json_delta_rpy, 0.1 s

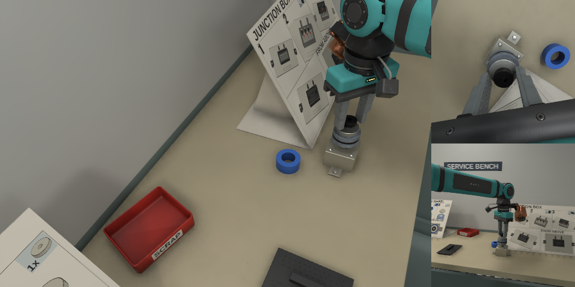R 406 -371 120, 0 0 -100, 82 57 0, 36. Camera 470 150 566, 28 -65 -71, -95 -29 -11

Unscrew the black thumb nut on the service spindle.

{"arm": {"position": {"x": 0.0, "y": -0.1, "z": 0.0}, "rotation": {"roll": 0.4, "pitch": 0.0, "yaw": -11.4}}}
